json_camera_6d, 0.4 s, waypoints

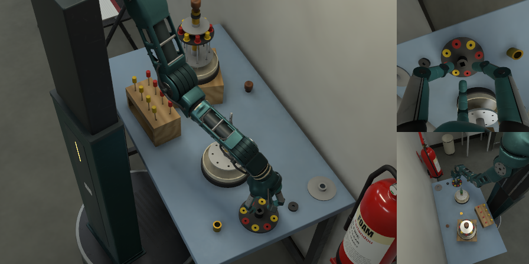R 186 213 1653, -1 61 79, -94 -28 20, 42, tips 0 -29 153, 25 15 153, -25 15 152. Base. Camera 1503, 1 -62 -79
{"arm": {"position": [0.186, 0.213, 1.653], "rotation": [-0.344, 0.738, -0.580, -0.939, -0.277, 0.203], "gripper": 0.042, "thumb": [0.000, -0.029, 0.153], "index": [0.025, 0.015, 0.153], "middle": [-0.025, 0.015, 0.152]}, "base": [0.000, 0.000, 0.000]}

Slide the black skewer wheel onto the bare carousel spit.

{"arm": {"position": [0.186, 0.237, 1.684], "rotation": [-0.344, 0.738, -0.581, -0.939, -0.277, 0.204], "gripper": 0.033, "thumb": [0.000, -0.023, 0.153], "index": [0.020, 0.012, 0.153], "middle": [-0.021, 0.013, 0.152]}, "base": [0.000, 0.000, 0.000]}
